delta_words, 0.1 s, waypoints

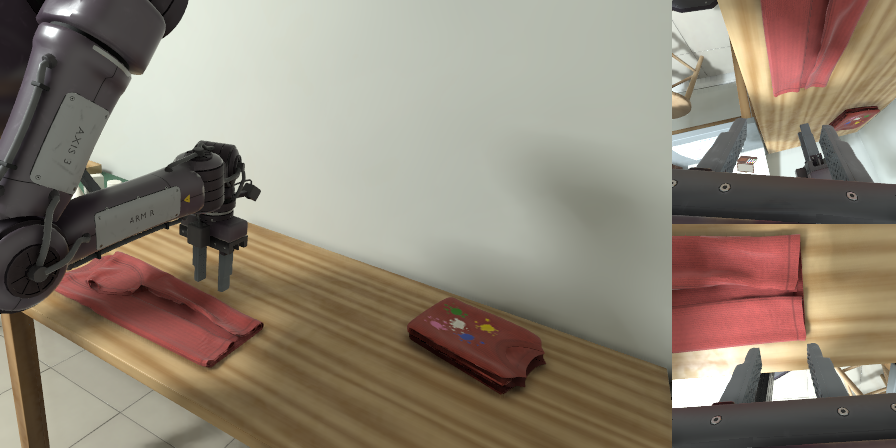R -168 428 761, 0 100 0, 87 0 -50, 43. L -413 355 818, 67 72 -16, 52 -30 80, 70. Base. Camera 581, 4 37 93, 99 -12 0

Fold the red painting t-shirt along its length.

R left 1 near 1 ccw 1 L right 0 tipaway 0 B500500447
